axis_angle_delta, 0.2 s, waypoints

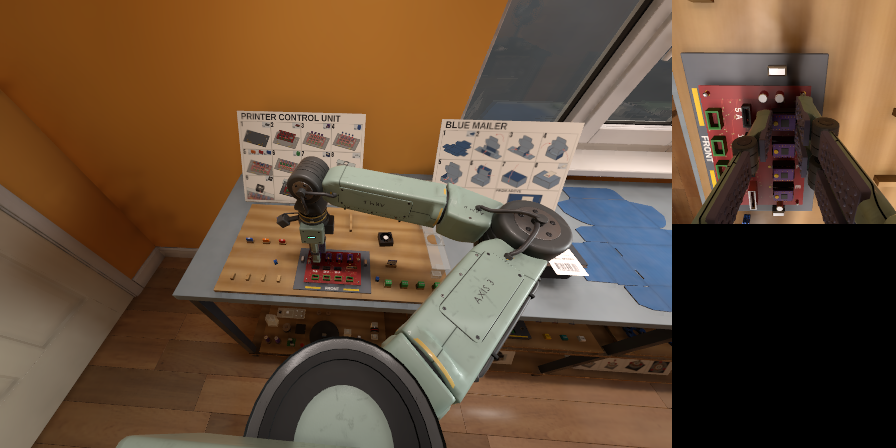R 587 82 54, 0 0 -100, 100 1 0, 20. Base. Head 4 48. Camera 233 5 569, 67 5 -74, 7 -100 0

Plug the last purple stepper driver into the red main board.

position: 0.0 0.0 -0.2; rotation: 0.29 0.83 -0.48 0.1; gripper: 0.0
base: 0.0 0.0 0.0
